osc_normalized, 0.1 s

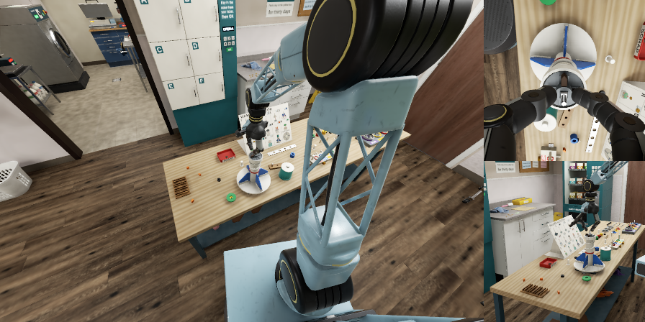R 618 44 302, 1 1 -100, 95 32 1, 18, tips 0 -22 176, 30 123 158, 0 19 178, -30 124 157. Base. Camera 19 192 877, 67 -10 -73, -14 -99 0

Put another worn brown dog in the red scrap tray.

[0.004, 0.003, -0.026, 0.000, 0.000, 0.000, 0.77, 0.000, 0.000, 0.000, 0.000, 0.000, 0.000, 0.000, 0.000, 0.000, 0.000, 0.000, 0.000, 0.000, 0.000, 0.000]
